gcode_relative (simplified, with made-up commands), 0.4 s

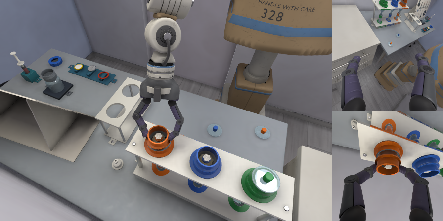R 626 -330 253, 49 6 -87, -13 99 0, 47, tips 0 -32 146, 0 32 146. L 273 339 358, 40 -68 -61, -63 -69 36, 126, tips 0 75 146, 0 -74 147. Base. Camera 859 -237 688, -57 -17 -80, -27 96 -2

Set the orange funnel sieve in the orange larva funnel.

T1 G91 G1 X0.1 Y-0.2 Z-9.6 A0.0 B0.0 C0.0 S32.4
